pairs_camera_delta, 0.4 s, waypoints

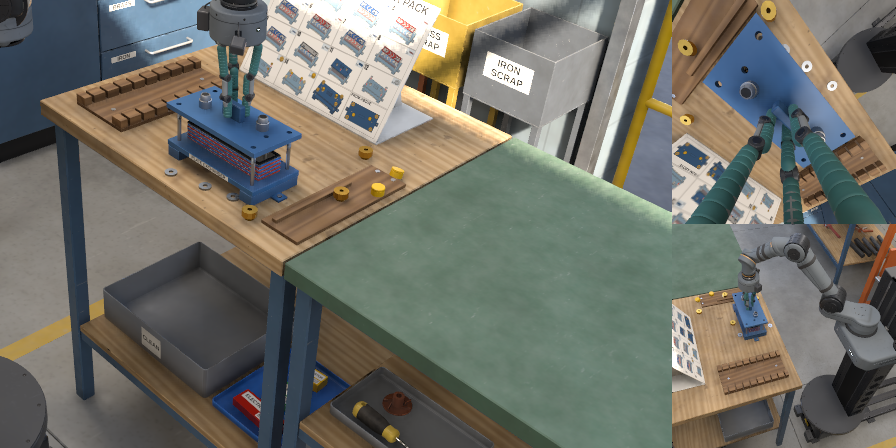R -185 -216 1728, -9 83 55, -67 36 -65, 23. Base. Camera 1812, 10 -82 -57

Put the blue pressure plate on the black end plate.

position x=-2 y=+5 z=+4 rotation rx=+0.0 ry=+0.0 rz=-0.1 grip=-23
